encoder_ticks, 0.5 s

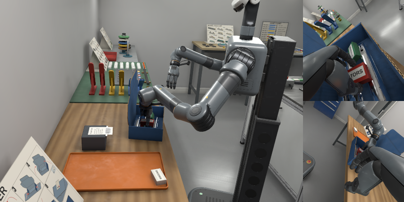R joints 0 52 3 120 98 -89 -61, 422 -254 155, 1 14 -99, -2 99 14, 34, tips 17 21 124, 26 72 125, 6 72 124, -15 72 121. L joints 23 46 -42 110 65 -58 -26, 500 91 44, -1 -1 -100, -31 95 -1, 24, tips 16 -15 124, 25 -67 125, 6 -45 64, -14 -42 56. Torso joints 704. Base. Camera 173 1364 693, 22 -90 -37, -97 -26 5
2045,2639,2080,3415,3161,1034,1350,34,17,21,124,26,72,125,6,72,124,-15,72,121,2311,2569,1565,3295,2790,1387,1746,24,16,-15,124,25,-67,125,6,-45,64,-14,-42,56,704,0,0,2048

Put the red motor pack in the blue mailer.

2045,2639,2081,3414,3161,1034,1349,35,17,21,124,26,72,125,6,72,124,-15,72,121,2310,2567,1563,3292,2786,1390,1745,10,18,-24,123,25,-59,123,6,-45,64,-13,-42,56,704,0,0,2048
